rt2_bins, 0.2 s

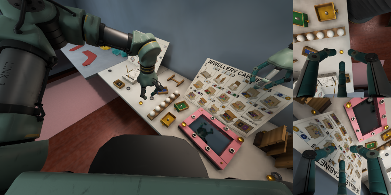R 449 -500 1078, -5 5 -100, 37 93 3, 46, tips 0 -31 146, 27 16 147, -27 16 147. L 453 8 988, 0 0 -100, -92 39 0, 35, tips 0 25 147, 23 -13 146, -22 -13 146. Base. Head 2 50. Camera 103 0 1378, 64 2 -77, 3 -100 0

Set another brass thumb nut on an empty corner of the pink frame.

0 111 96 128 128 130 140 172 128 128 128 128 128 128 128 128 128 128 128 128 128 128 128 193 128 128 128 128 128 128 128 128 128 128 128 128 128 128
